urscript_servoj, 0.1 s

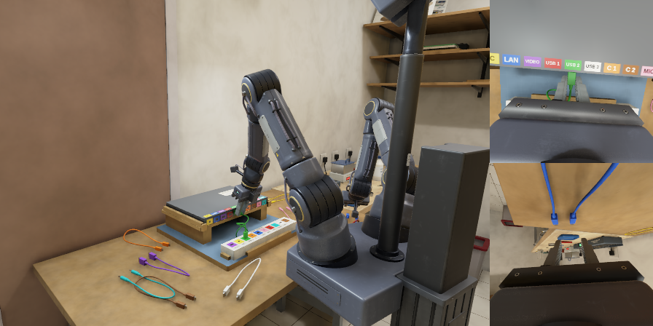R joints 16 43 -4 141 -149 71 -11, 386 -371 72, 58 -56 -59, 69 72 0, 38. L joints -13 34 -4 116 -65 27 79, 476 169 109, 35 9 -93, 24 -97 0, 15. Torso joints 585. Base. Camera -485 773 543, 82 -53 -21, -54 -84 2
servoj([0.2751, 0.7453, -0.0694, 2.4678, -2.6024, 1.2398, -0.1852]) # right
rq_move(168) # right
servoj([-0.2324, 0.5854, -0.0758, 2.0322, -1.1389, 0.4771, 1.3798]) # left
rq_move(221) # left
set_torso([0.585])
set_base([0.000, 0.000, 0.0000])

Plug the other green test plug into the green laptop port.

servoj([0.2740, 0.7454, -0.0689, 2.4660, -2.6001, 1.2381, -0.1869]) # right
servoj([-0.2276, 0.5978, -0.0836, 2.0060, -1.1502, 0.4711, 1.3806]) # left
rq_move(255) # left
set_base([0.000, 0.000, -0.0001])
